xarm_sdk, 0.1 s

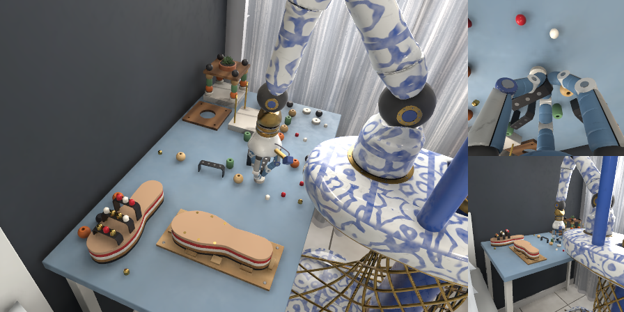R 346 58 832, 1 -1 -100, 85 52 0, 2, tips 0 -8 146, 9 6 146, -8 4 145. Base. Camera 145 742 1490, 29 -70 -65, -90 -43 6
arm.set_servo_cartesian([346.5, 58.0, 831.7, 179.7, 0.6, 121.6])
arm.set_gripper_position(13)
arm.move_thumb(0.0, -8.2, 145.6)
arm.move_index(8.9, 5.7, 146.0)
arm.move_middle(-7.5, 3.6, 145.2)
base.move(0.0, 0.0, 0.0)

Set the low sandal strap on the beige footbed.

arm.set_servo_cartesian([360.3, 111.1, 841.4, 179.7, 0.5, 122.2])
arm.set_gripper_position(0)
arm.move_thumb(0.0, -0.7, 141.7)
arm.move_index(-1.1, -2.3, 140.0)
arm.move_middle(0.4, 0.1, 141.1)
base.move(-0.1, -0.2, 0.0)
